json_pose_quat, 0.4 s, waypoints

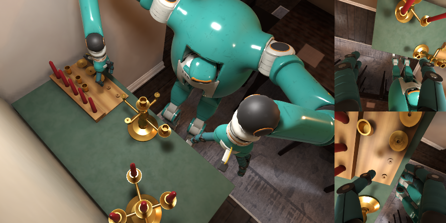R 297 -393 104, -3 0 -100, -97 -24 3, 65, tips 0 -42 145, 12 41 147, -12 41 147. L 489 208 442, 0 0 -100, 0 -100 0, 126, tips 0 75 145, 12 -74 147, -12 -74 147. Base. Camera 746 138 1014, -44 -17 -88, -52 85 10
{"right": {"position": [0.297, -0.393, 0.104], "rotation": [0.008, 0.786, -0.618, -0.013], "gripper": 0.065, "thumb": [0.000, -0.042, 0.145], "index": [0.012, 0.041, 0.147], "middle": [-0.012, 0.041, 0.147]}, "left": {"position": [0.489, 0.208, 0.442], "rotation": [0.001, 1.000, 0.001, 0.001], "gripper": 0.126, "thumb": [0.000, 0.075, 0.145], "index": [0.012, -0.074, 0.147], "middle": [-0.012, -0.074, 0.147]}, "base": [0.000, 0.000, 0.000]}

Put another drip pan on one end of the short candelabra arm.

{"right": {"position": [0.277, -0.457, 0.067], "rotation": [0.012, 0.800, -0.600, -0.010], "gripper": 0.066}}
